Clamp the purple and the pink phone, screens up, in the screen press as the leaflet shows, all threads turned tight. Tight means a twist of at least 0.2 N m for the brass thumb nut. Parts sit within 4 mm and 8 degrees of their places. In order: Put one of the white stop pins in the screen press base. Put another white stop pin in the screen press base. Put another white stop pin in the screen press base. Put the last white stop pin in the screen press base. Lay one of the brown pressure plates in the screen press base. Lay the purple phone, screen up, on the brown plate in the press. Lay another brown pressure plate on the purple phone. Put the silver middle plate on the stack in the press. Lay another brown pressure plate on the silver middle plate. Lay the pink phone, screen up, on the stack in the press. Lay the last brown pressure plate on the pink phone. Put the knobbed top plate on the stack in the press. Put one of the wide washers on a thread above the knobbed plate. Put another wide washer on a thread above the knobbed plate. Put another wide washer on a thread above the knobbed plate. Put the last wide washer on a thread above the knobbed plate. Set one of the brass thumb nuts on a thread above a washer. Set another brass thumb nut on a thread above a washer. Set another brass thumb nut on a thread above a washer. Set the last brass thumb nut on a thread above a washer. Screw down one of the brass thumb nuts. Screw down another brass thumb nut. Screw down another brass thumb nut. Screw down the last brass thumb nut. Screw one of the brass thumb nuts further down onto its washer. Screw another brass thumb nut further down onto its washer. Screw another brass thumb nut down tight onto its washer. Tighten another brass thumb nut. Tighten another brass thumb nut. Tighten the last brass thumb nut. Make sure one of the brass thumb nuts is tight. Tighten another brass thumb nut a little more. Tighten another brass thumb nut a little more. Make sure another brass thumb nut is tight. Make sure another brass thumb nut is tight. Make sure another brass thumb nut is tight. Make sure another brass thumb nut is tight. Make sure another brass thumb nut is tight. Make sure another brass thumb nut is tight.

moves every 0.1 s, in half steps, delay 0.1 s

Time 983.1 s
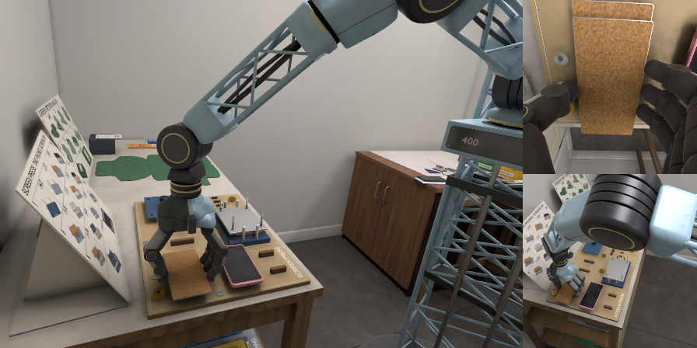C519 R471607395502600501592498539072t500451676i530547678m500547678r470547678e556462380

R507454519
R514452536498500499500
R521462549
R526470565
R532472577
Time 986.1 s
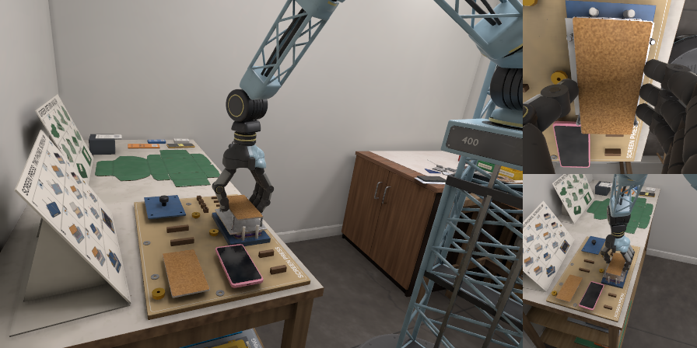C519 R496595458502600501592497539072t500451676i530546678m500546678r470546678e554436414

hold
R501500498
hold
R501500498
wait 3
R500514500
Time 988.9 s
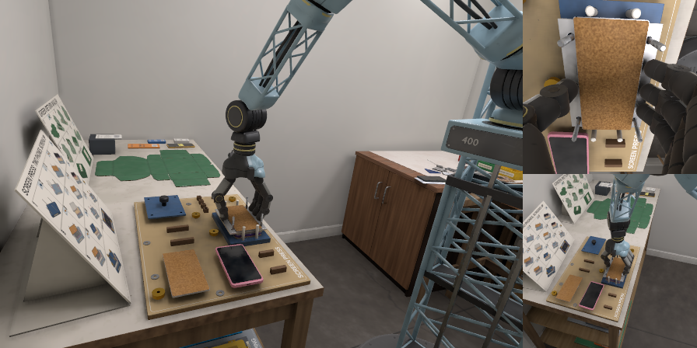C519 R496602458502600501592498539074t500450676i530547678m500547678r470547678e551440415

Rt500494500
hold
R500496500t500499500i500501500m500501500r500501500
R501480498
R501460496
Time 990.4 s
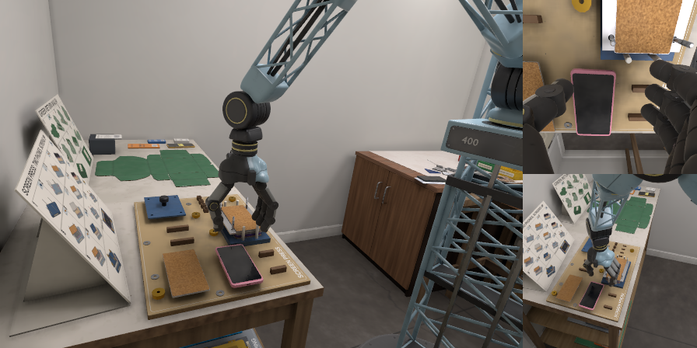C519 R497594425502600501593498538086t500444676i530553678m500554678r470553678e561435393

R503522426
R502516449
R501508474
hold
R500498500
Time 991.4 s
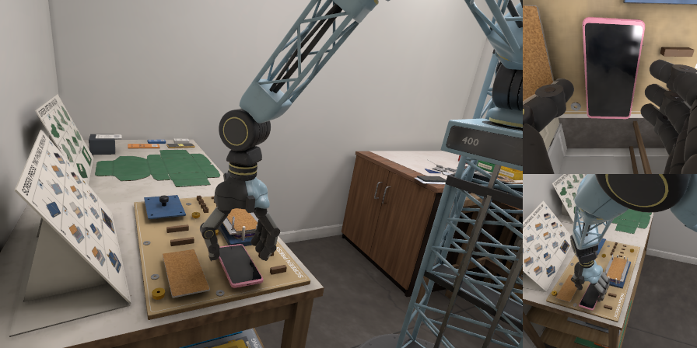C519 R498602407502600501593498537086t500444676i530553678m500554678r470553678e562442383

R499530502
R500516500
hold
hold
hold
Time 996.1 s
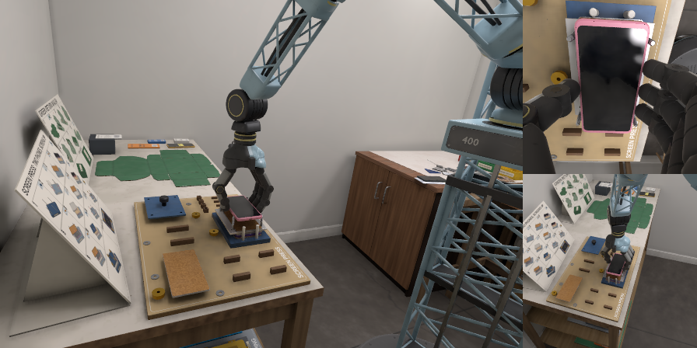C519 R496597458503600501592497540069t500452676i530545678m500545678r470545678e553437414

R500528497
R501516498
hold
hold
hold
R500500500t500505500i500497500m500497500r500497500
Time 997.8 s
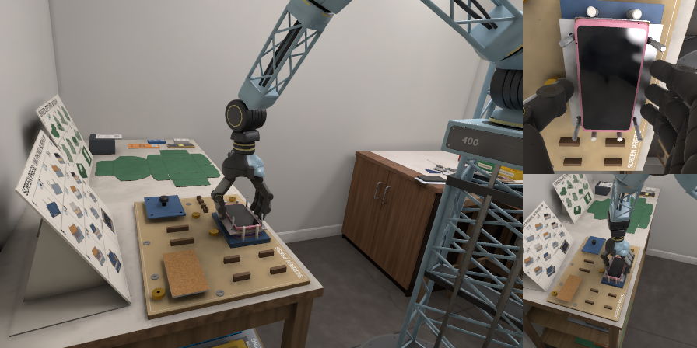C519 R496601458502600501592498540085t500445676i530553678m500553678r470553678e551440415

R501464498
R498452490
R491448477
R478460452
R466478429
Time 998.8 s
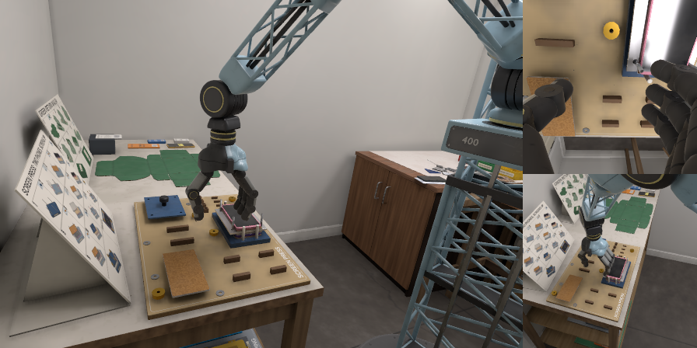C519 R483590429503600501592497540088t500443676i530554678m500554678r470554678e557439397

R454532400
R456538404
R457538408
R467532425
R476524445
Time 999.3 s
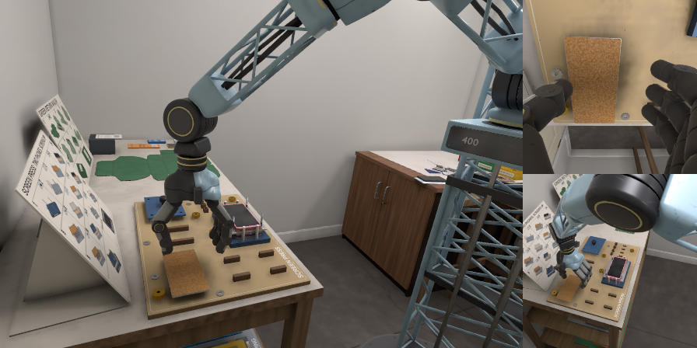C519 R471599402503600502592496539088t500443676i530554678m500554678r470554678e556457383

R488512471
R495504490
hold
hold
R502510501499500502500
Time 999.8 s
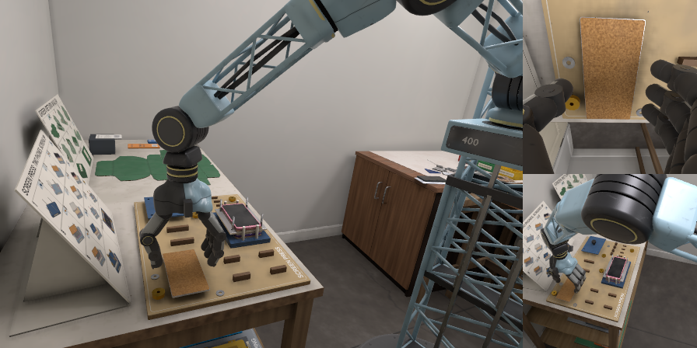C519 R469601398503600501592497539088t500443676i530554678m500554678r470554678e556459382

R503522503
R503530503
R499530502
R499524502
R502518501
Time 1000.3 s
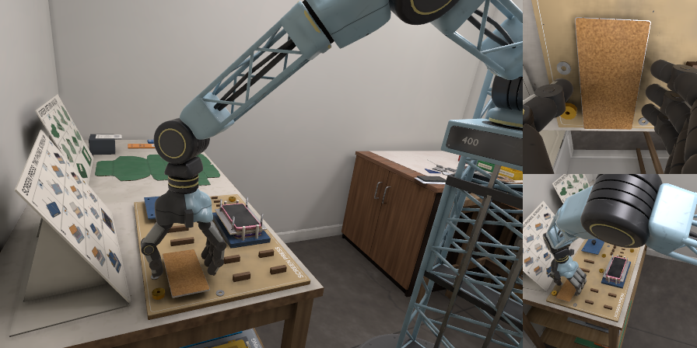C519 R469608398502600501592498539088t500443676i530554678m500554678r470554678e554463382

hold
R500502500
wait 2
Rt500501500i500499500m500499500r500499500
Rt500505500i500495500m500495500r500495500
Rt500508500i500492500m500492500r500492500
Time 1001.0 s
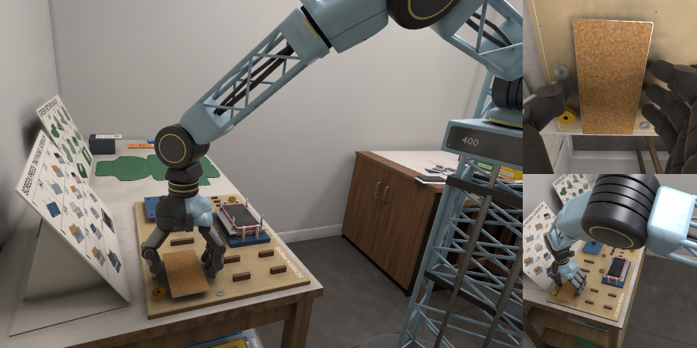C519 R469609398502600501592498539086t500444676i530553678m500553678r470554678e554464382

Rt500511500i500489500m500489500r500489500
Rt500512500i500488500m500488500r500488500
Rt500507500i500488500m500488500r500488500
Rt500502500i500500499m500500499r500500499
Rt500506499i500501499m500501499r500501499
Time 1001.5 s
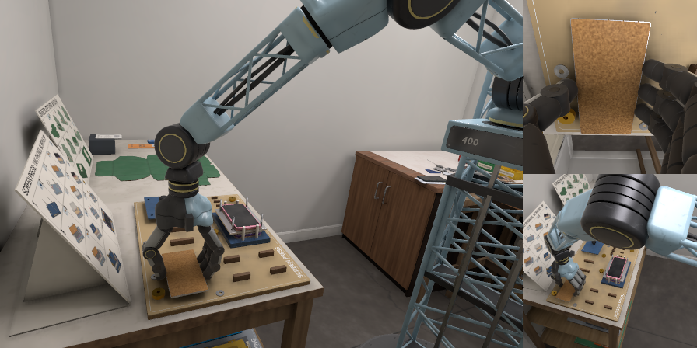C519 R469609398502600501592498539071t500449677i530544679m500544679r470544679e554464382

R500498500m500501499r500501499
R500488500t500508499i500499500m500499500r500499500
R502472501i500497500m500497500r500497500
R507458511i500496500m500496500r500496500
R512450523
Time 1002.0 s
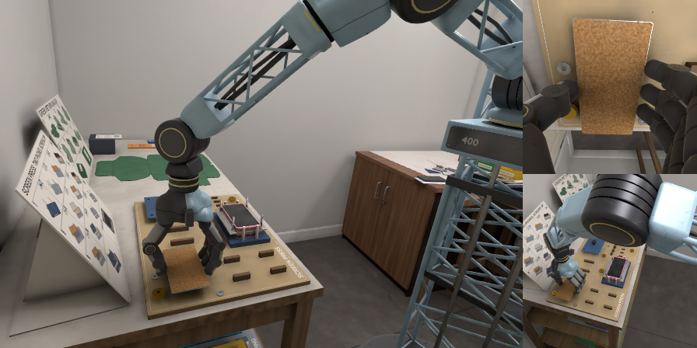C519 R470604399502600501592498539072t500451676i530546678m500547678r470547678e555460382

R516454540
R523464554
R531470568
R536468578
R541466585
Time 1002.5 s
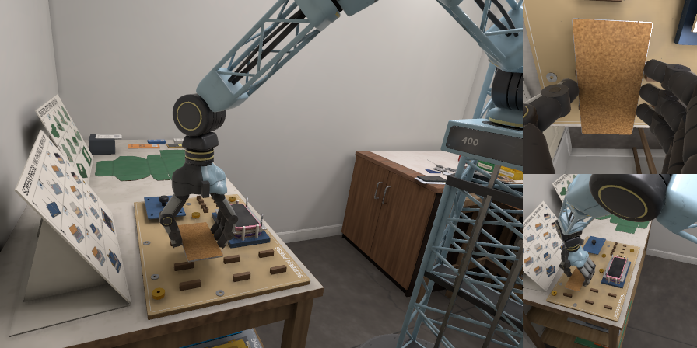C519 R476594414502600500592498539072t500451676i530546678m500546678r470546678e557447389

R541466590
R543474592
R543482594
R544488596
R543492594
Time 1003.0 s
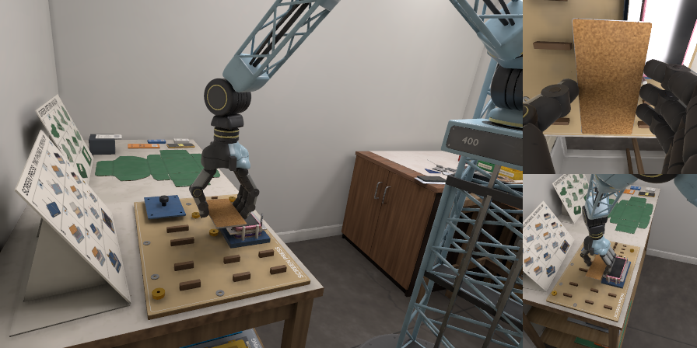C519 R488588439502600500592498539072t500451676i530546678m500546678r470546678e558435402

R541494588
R536498575
R527502555
R517508538
R510518519
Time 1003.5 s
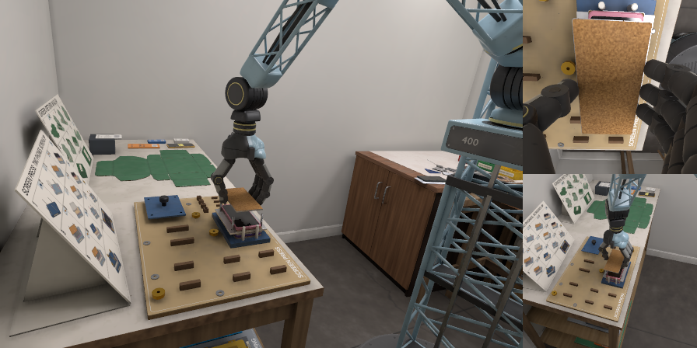C519 R496588457502600500592498539072t500451676i530546678m500546678r470546678e556431413

R503526505
R500518500
hold
R502498501502500501500
hold
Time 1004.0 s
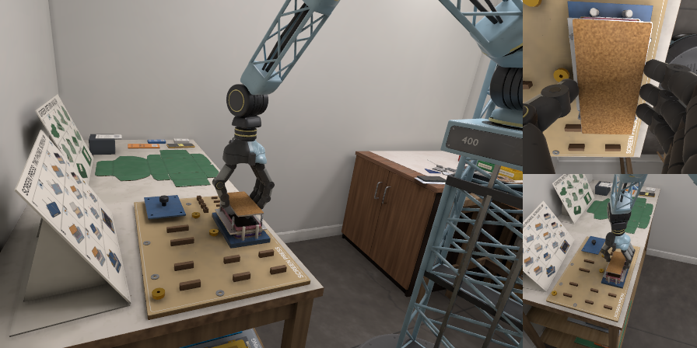C519 R496592458502600501592498539072t500451676i530546678m500546678r470546678e555434414

R500500500
hold
R498504499
R498506499
R498508499
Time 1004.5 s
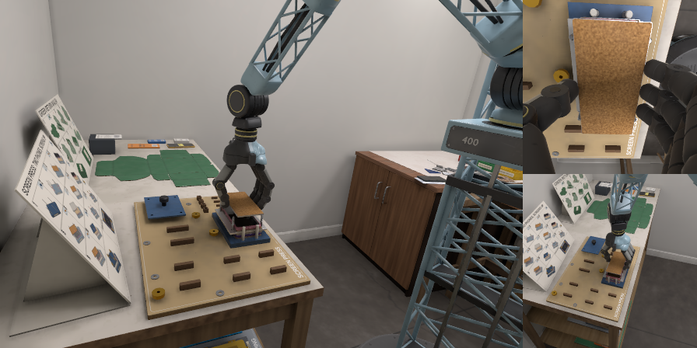C519 R496593458502600501592498539072t500451676i530546678m500546678r470546678e555434413

R500506500
R500508500
R500510500
hold
hold
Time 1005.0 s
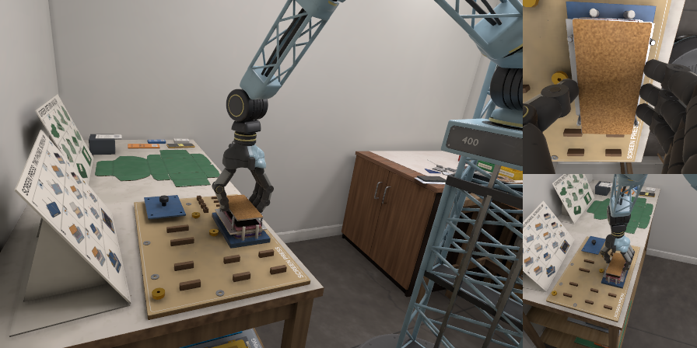C519 R496595458502600501592498539072t500451676i530546678m500546678r470546678e554436414

R501498498
hold
hold
hold
R500510500
R500522500
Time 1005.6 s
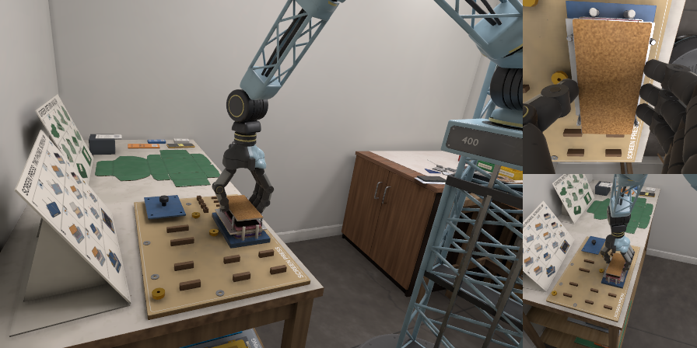C519 R496596458502600501592498539072t500451676i530546678m500546678r470546678e553436414

R500526500
R500520500
R500510500
R500502500
hold
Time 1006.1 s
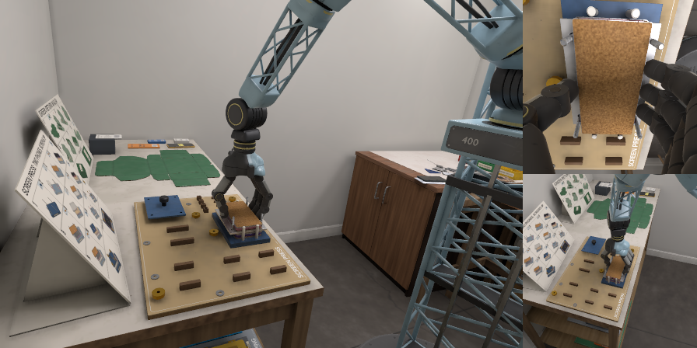C519 R496600458502600501592498539072t500451676i530546678m500546678r470546678e552439415

hold
R500500500t500503500i500498500m500498500r500498500
R500502500t500499500i500499500m500499500r500499500
Ri500501500m500501500r500501500
hold
R500498500t500499500i500502500m500502500r500502500
Ri500502500m500502500r500502500
Rt500495500i500506500m500505500r500505500
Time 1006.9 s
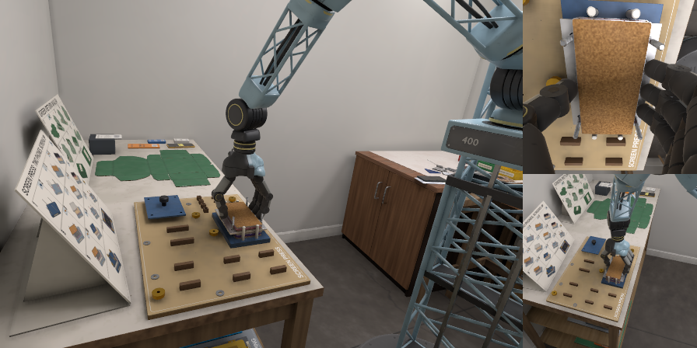C519 R496600458502600501592498539075t500449676i530548678m500548678r470548678e552439415

Rt500494500i500507500m500507500r500506500
hold
Rm500503500r500503500
R500498500t500499500i500501500
R500484500t500496500i500504500m500504500r500504500
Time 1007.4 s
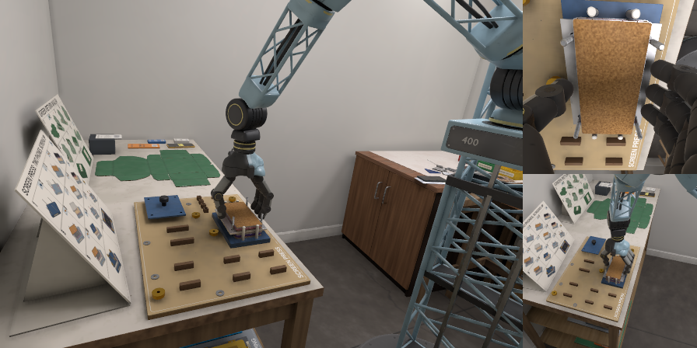C519 R496600458502600501592498539087t500444676i530554678m500554678r470554678e552439415

R499464502t500493500i500507500m500507500r500507500
R488452505t500490500i500510500m500510500r500510500
R472452508t500488500i500511500m500511500r500512500
R447466516t500489500i500510500m500510500r500511500
R427482524
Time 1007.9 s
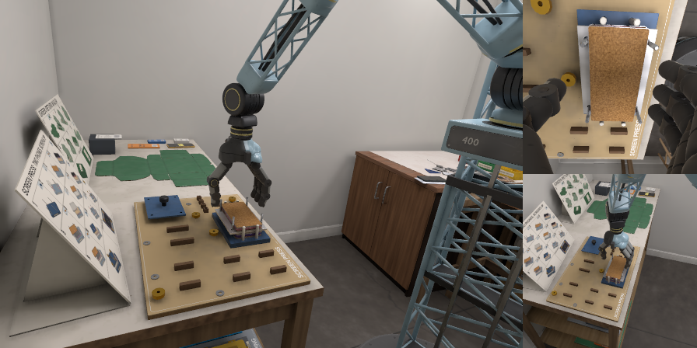C519 R490590459502600501592498539112t500432676i530567678m500567678r470567678e554436414

R409494530
R399498532
R393502533
R393508533
R395518534
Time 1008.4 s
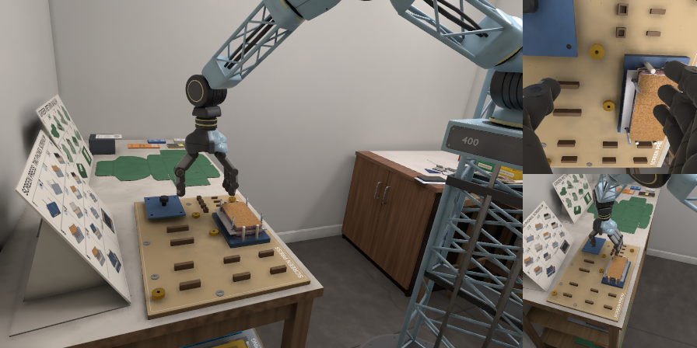C519 R463589468503600501592497539118t500428676i530570678m500570678r470570678e544454421

R400530533
R412536530
R421538525
R432536521
R446532517
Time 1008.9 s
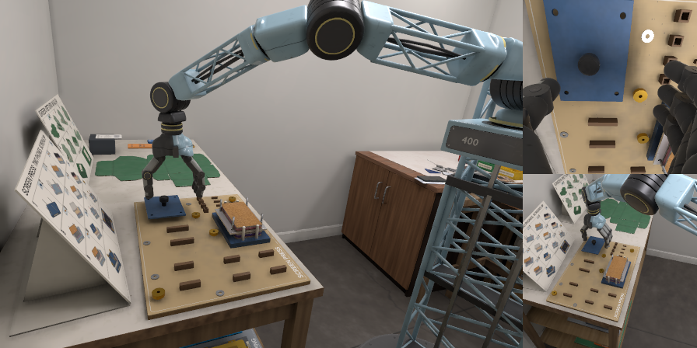C519 R440598475503600501592496539118t500428676i530570678m500570678r470570678e537481436

R464526511
R482514506
hold
hold
R500512500
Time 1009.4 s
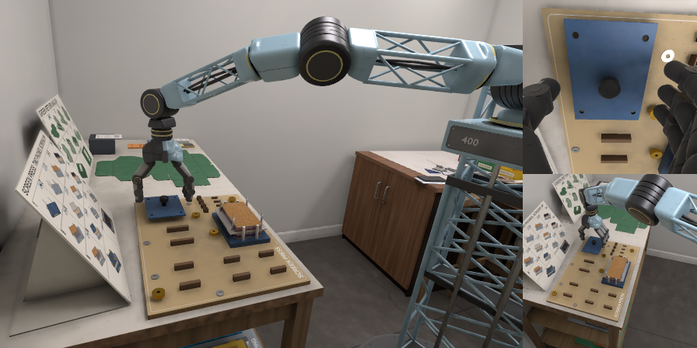C519 R435601476502600501592498539118t500428676i530570678m500570678r470570678e536490441

R497524500
R497532500
R498528499
R501524498
R500518500
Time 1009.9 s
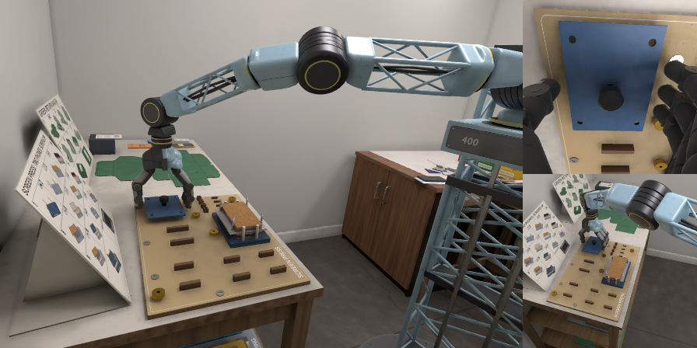C519 R435608477502600501592498539118t500428676i530570678m500570678r470570678e536495443

hold
R500502500
hold
hold
Rt500502500i500499500m500499500r500499500
Rt500506500i500495500m500496500r500496500
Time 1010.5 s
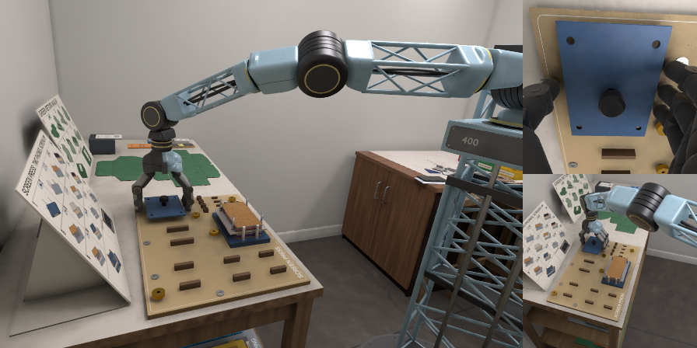C519 R435610477502600501592498539118t500428676i530570678m500570678r470570678e536497443

Rt500509500i500492500m500492500r500492500
Rt500511500i500490500m500490500r500490500
Ri500489500m500489500r500489500
Rt500495500i500501500m500501500r500501500
Rt500500501i500499500m500499500r500499500
Rt500508501i500498500m500498500r500498500
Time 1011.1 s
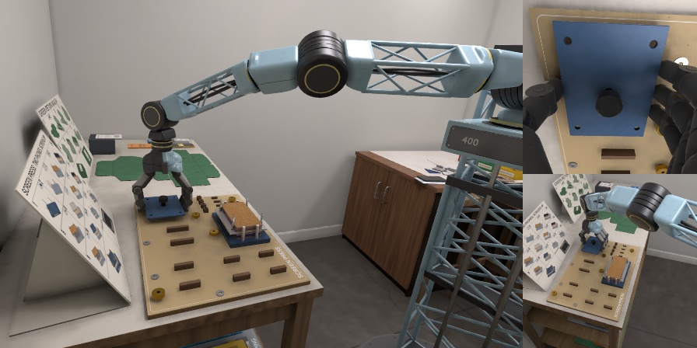C519 R435610477502600501592498539107t500432676i530562678m500563678r470563678e536497443

R500496500t500512500i500494500m500494500r500494500
R500484500t500511500
R504468498t500513500i500490500m500490500r500491500
R516450493
R533442489t500513500r500491500
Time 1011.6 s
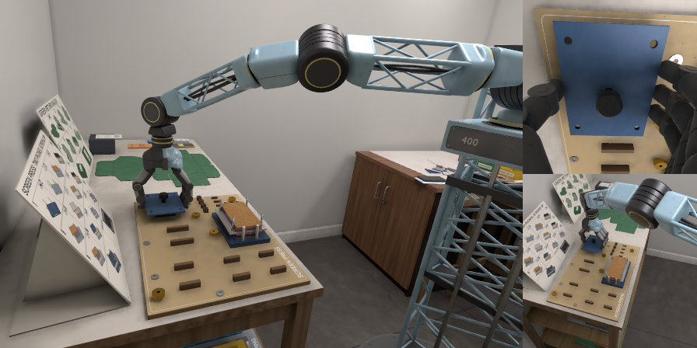C519 R436606476502600501592498539103t500435676i530561678m500561678r470562678e536494442

R550446485m500492500
R567456481
R580460477
R589458473
R598462468
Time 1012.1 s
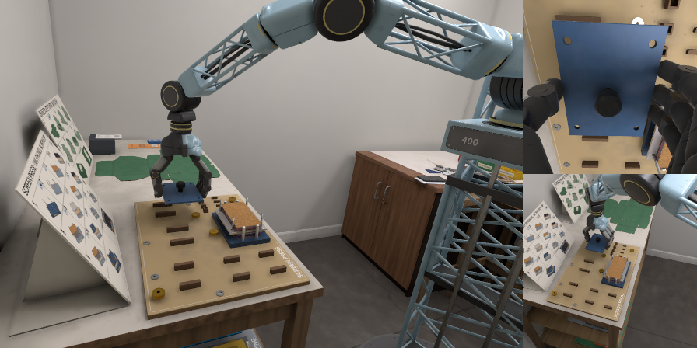C519 R452593471501600501592499539103t500434676i530560678m500560678r470561678e540467429

R605472466500500497500
R611484466
R609490467
R607494467
R600494469
